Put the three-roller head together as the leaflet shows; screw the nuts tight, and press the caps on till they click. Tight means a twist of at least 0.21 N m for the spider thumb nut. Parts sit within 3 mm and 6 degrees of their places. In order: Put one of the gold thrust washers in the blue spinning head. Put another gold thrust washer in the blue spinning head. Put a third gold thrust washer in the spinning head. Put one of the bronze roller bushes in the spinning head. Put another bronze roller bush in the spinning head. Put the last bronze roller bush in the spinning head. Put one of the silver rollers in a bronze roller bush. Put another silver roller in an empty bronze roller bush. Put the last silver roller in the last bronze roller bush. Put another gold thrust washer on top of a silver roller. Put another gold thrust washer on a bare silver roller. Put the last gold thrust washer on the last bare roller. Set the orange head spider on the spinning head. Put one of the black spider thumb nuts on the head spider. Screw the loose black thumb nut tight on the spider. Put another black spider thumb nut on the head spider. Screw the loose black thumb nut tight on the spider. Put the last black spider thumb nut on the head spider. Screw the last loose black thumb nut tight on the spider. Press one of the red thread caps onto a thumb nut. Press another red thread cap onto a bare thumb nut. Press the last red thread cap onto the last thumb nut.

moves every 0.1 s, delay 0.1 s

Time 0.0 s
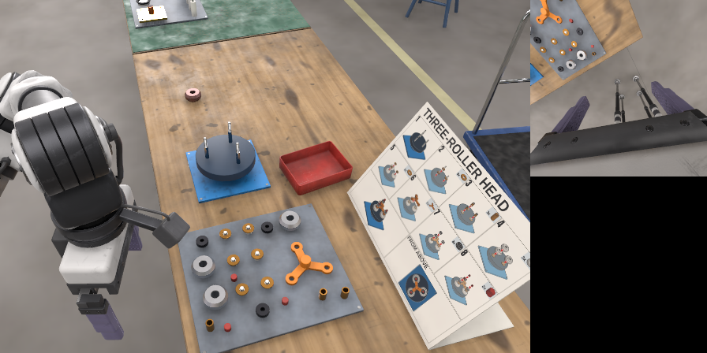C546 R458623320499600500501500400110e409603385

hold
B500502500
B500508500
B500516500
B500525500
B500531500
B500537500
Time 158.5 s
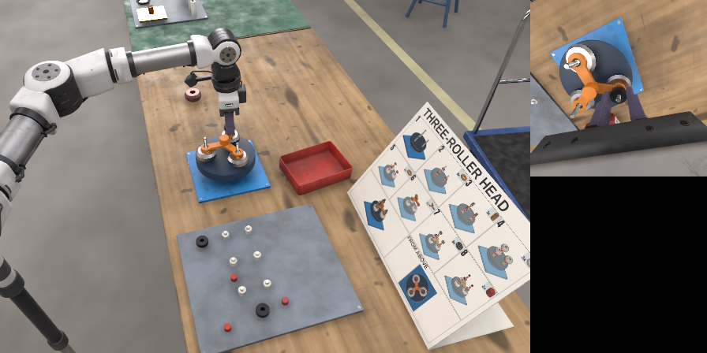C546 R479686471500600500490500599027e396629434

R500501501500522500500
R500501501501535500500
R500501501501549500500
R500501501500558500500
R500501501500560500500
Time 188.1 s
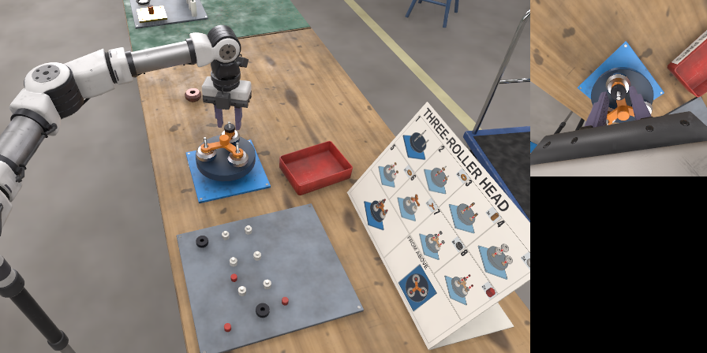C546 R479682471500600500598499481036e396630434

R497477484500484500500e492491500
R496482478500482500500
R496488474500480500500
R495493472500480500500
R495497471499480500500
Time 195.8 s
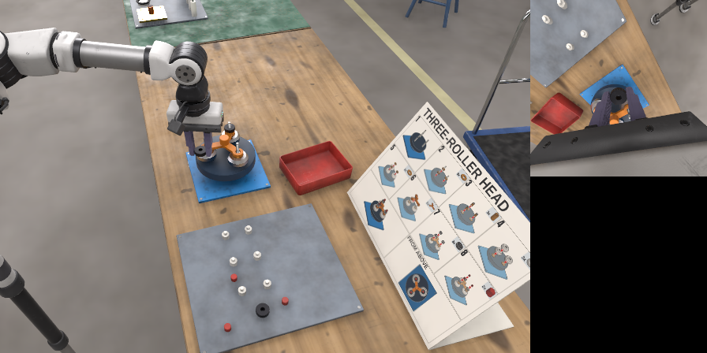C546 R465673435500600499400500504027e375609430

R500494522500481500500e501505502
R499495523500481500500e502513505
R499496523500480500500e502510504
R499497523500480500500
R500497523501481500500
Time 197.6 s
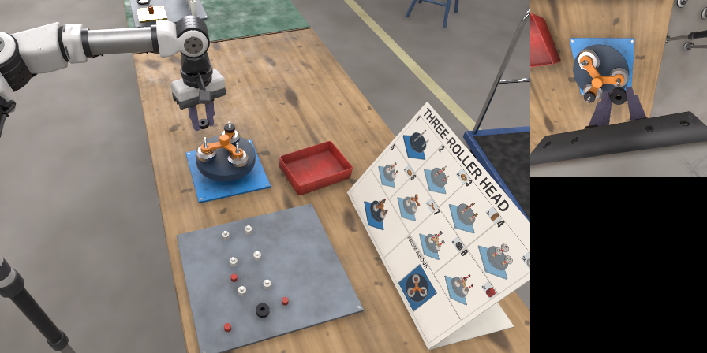C546 R464672456500600500414500450027e378612431

R500519500
R500515500500500499500
R500514500
R500514500
R500514500
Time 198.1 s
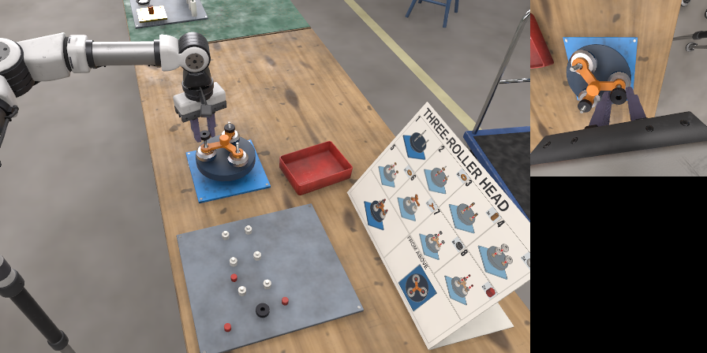C546 R464681456501600500414500450027e377616433

R500512500
R500507500
hold
hold
R500500501500521500500
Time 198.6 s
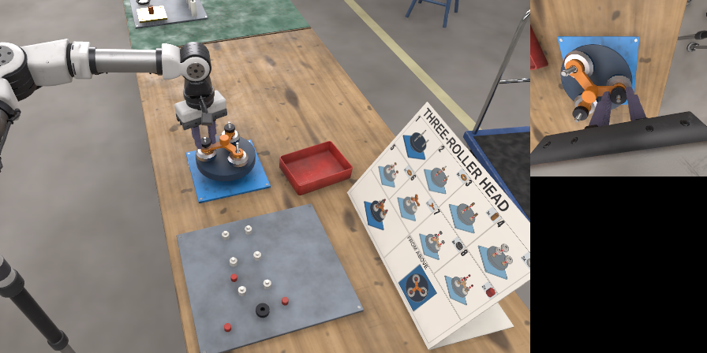C546 R464686456501600500414500450027e377619433

R500500501500543500500
R500500501501556500500
R500500501501557500500
R500500501501556500500
R500500501500556500500
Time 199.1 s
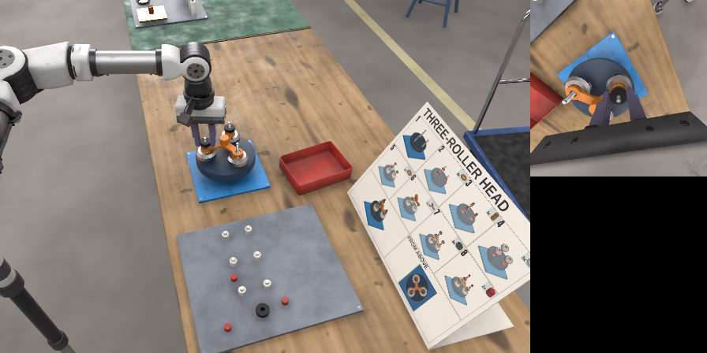C546 R464686456500600500401501514027e377621434

R500500501501556500500e500511502
R500500501501557500500
R500500501501557500500
R500500501501557500500
R500500501501556500500
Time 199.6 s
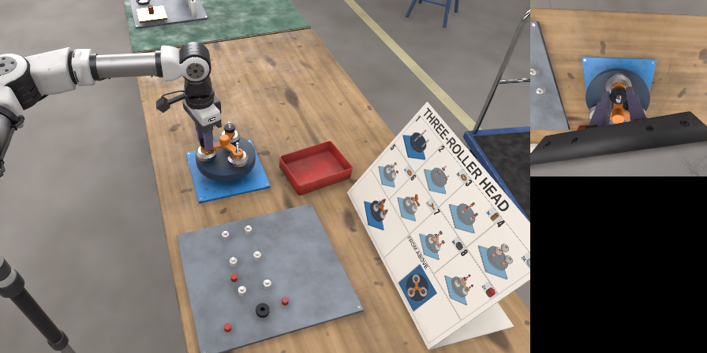C546 R465686456501600500456501590027e376626434

R500500501501556500500
R500500501501556501500
R500500501501557501500
R500500501501557500500
R500500501500557500500
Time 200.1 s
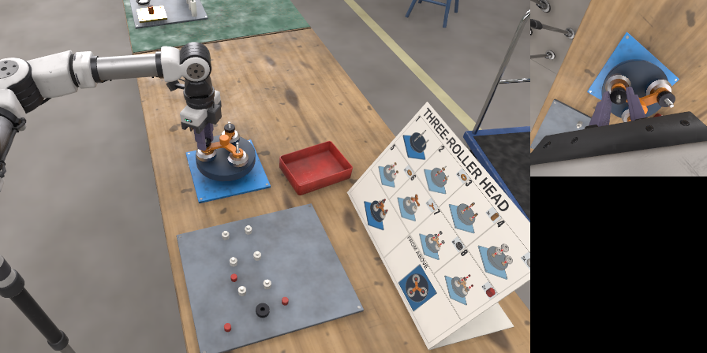C546 R465686456500600500549500587027e377628435

R500500501500556500500
R500500501501556500500
R500500501501556500500
R500500501501557500500
R500500501500557500500
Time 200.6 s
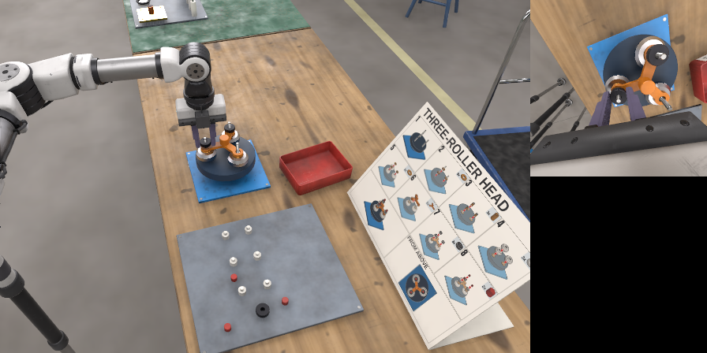C546 R465686456501600500600500509027e376630435

R500500501501557500500
R500500501501556500500
R500500501501554500500e501508501
R500500501500543500500
R500500501500529500514
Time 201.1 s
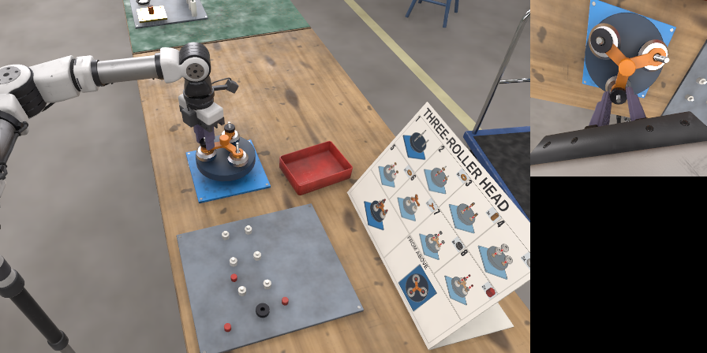C546 R465686456501600500564499423027e376632435

R500500501501514500509
hold
hold
hold
hold
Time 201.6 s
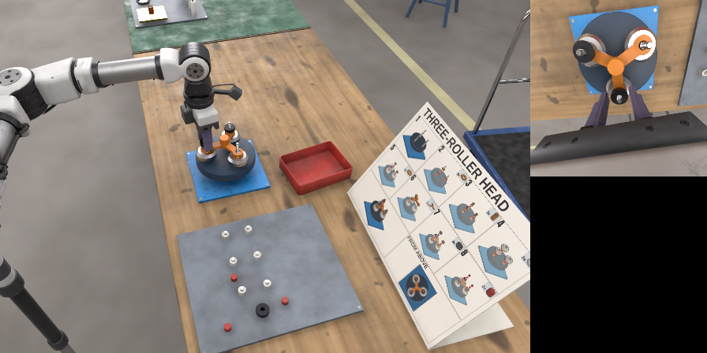C546 R465686456501600500541500409036e376633435

hold
hold
R500500500500477500500
R500500500499455500500
R500500500499442500500
R500500500500441500500
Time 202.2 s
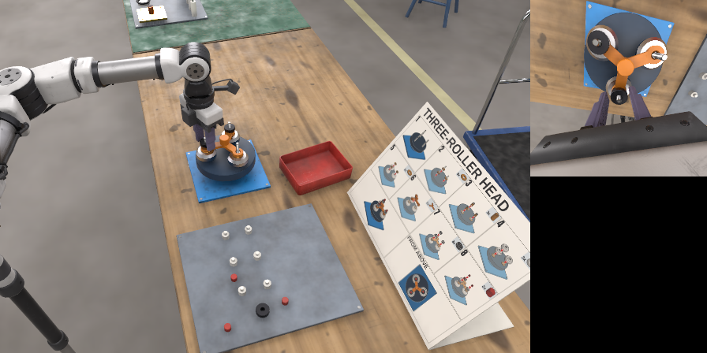C546 R465686456501600500573499431036e376633435

R500500500500440500500
R500500500500440500500
R500500500499440499500
R500500500500441499500
R500500500500441500500
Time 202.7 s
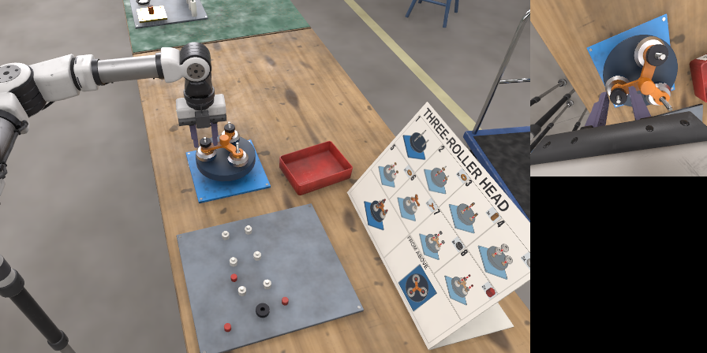C546 R465686456501600500596499527036e377631435

R500500500500441500500
R500500500499440500500
R500500500500440499500
R500500500500440499500
R500500500500441500500
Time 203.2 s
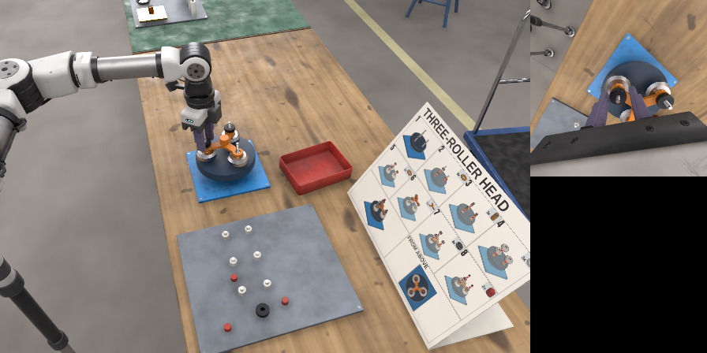C546 R465686456501600500527500596036e377628435

R500500500499441500500
R500500500500441500500
R500500500500440499500
R500499500500440499500
R500500500500440500500
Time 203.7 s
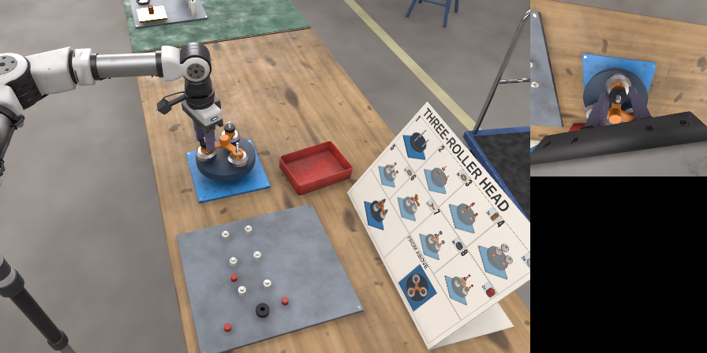C546 R465686456501600500432501573036e377625434

R500500500500441500500
R500500500499441500500
R500500500499441499500
R500500500500440500500
R500500500500440500500
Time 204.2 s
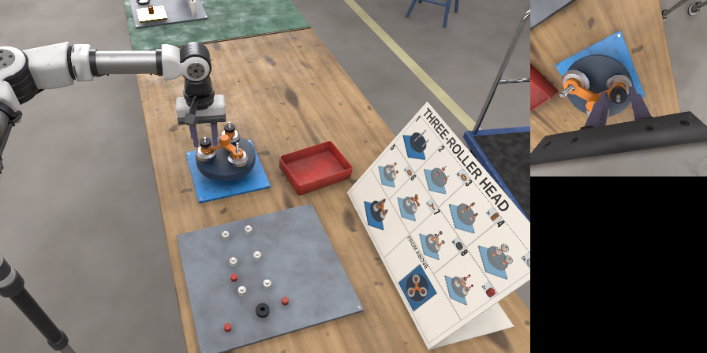C546 R465686456501600499402501480036e377621434

R500499500500441500500
R500500500500441500500e501493498
R500500499500441500500
R501500500500444500500
R501499500500463499500
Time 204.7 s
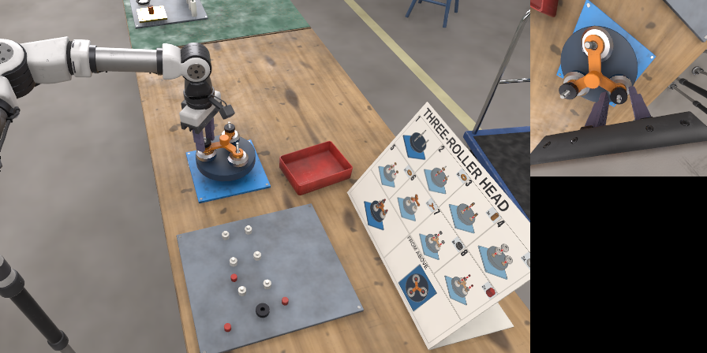C546 R464686456500600500466500406036e378617433

R500500500
R499500500500497500500
R500500500500500500484
hold
hold
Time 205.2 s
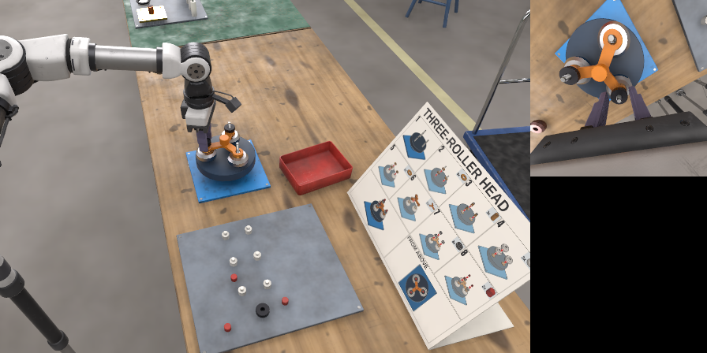C546 R465686456501600500489500401036e378615432

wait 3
R500500501500500500492
hold
hold
R500500501500523500500
R500500501500546501500
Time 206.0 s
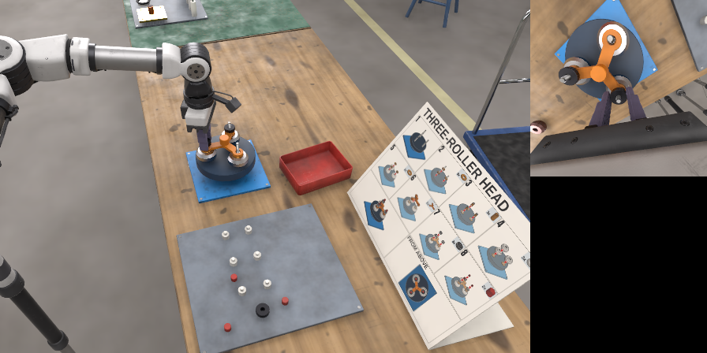C546 R465686456501600500487500401027e378615432

R500500501500560501500
R500500501500561500500
R500500501500561500500
R500500501501561500500
R500500501501561500500e497511502
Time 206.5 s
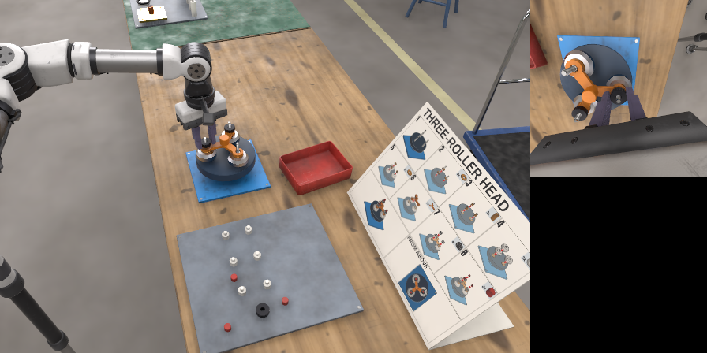C546 R465686456500600499410500457027e377619433

R500500501501561500500
R500500501500561500500
R500500501500561500500
R500500501500560500500
R500501501500560500500
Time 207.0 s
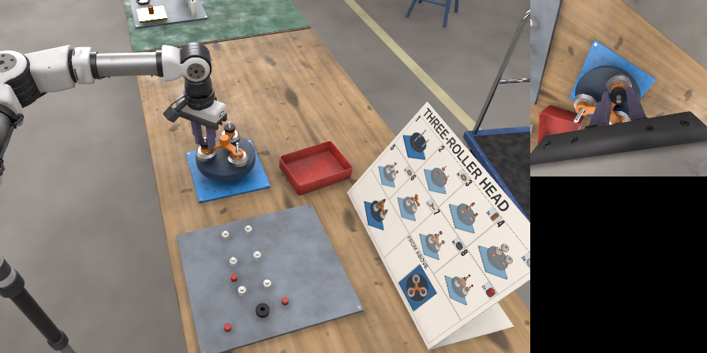C546 R464686456500600499418500557027e377623434

R500501501501561500500
R500501501501561500500
R500501501500561500500
R500501501500558500500
R500501501500545500500
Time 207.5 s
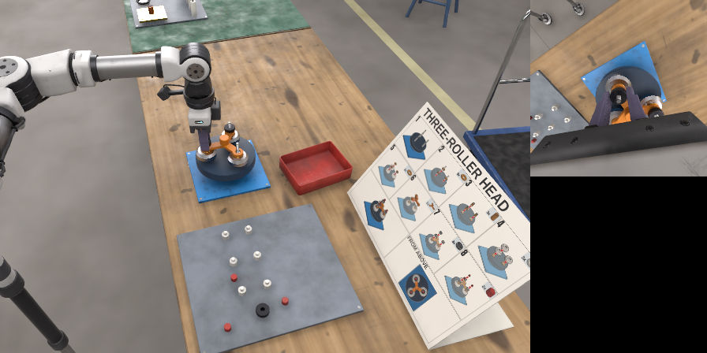C546 R464686456500600499508500600027e376627435

R500501501500530500500
R500500501501522500500
R500500501501520500500
R500501501500520500500e501506501
R500501501500522500500
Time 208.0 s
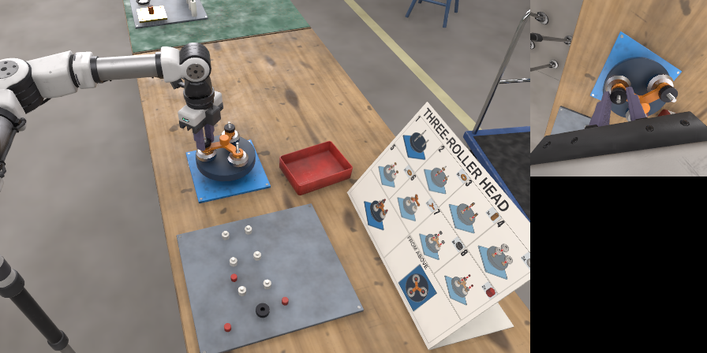C546 R464686456500600500554500584027e376628435

R500501501500535500500
R500501501501547500500
R500501501501543500500
R500501501500530500500
R500501501500522500500
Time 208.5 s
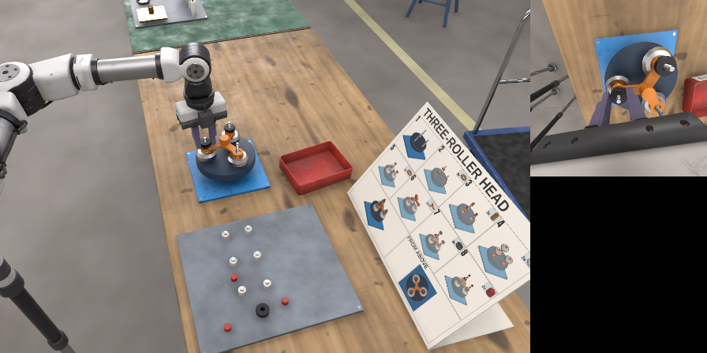C546 R465686456500600500593500537027e376630435

R500501501500520500500
R500501501501520500500
R500501501501522500500
R500501501500535500500
R500501501500549500500
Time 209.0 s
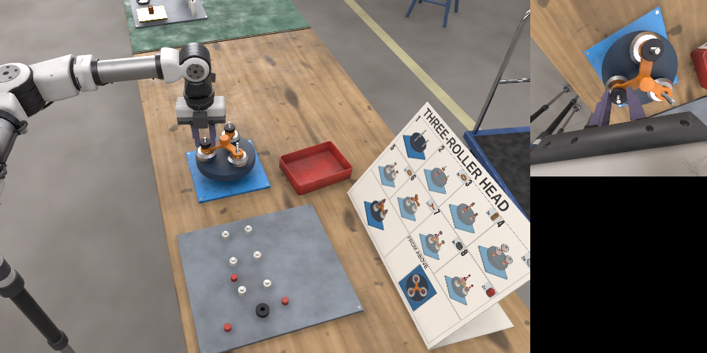C546 R465686456501600500600499500027e376631435

R500501500501558500500
R500501501501558500500
R500501501500545500500
R500501501500529501515
R500501501501514500509
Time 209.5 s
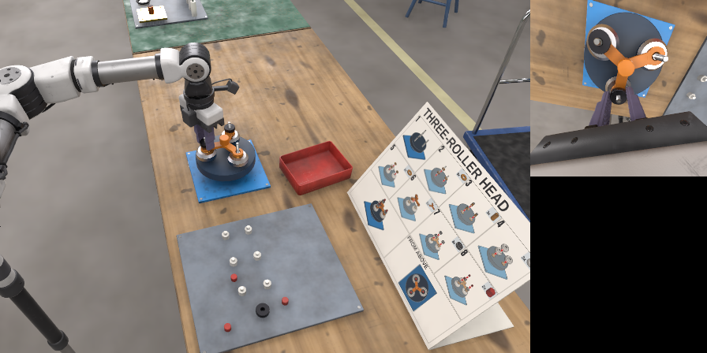C546 R465686456501600499565499424027e376632435

hold
R500501501500501500500
R500500500
hold
hold
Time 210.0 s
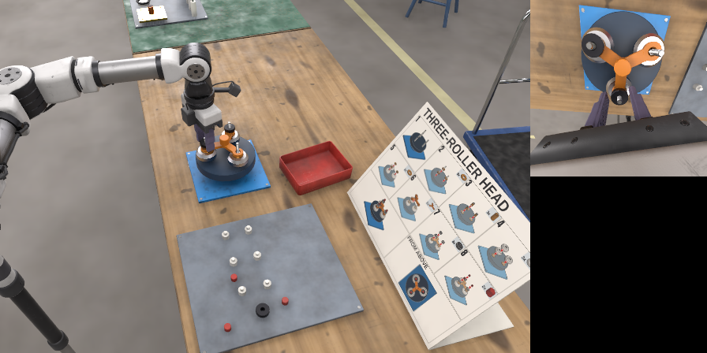C546 R465686456500600499558499418036e377632435

hold
R500500500500478500500
R500500500500456500500
R500500500500443500500e500500500
R500500500500442500500
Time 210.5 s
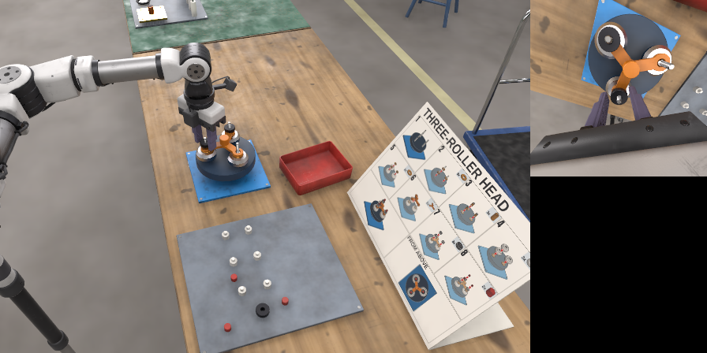C546 R465686456500600500584500445036e377631435

R500500500500442499500
R500500500500442499500
R500500500499443500500
R500500500499443500500
R500500500500443500500
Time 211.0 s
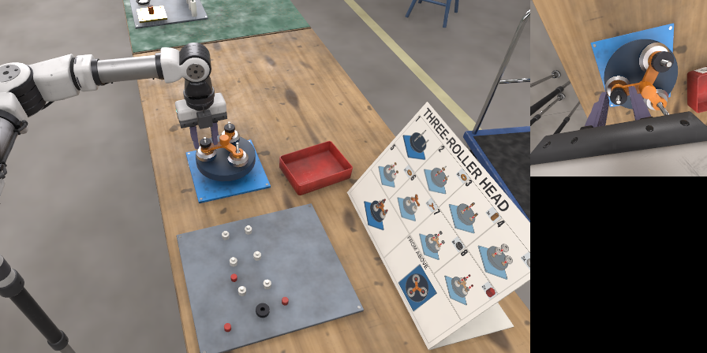C546 R465686456500600499591500540036e376630435

R500500500500442500500
R500500500500442500500
R500500500500442499500
R500500500500443499500
R500500500500443499500
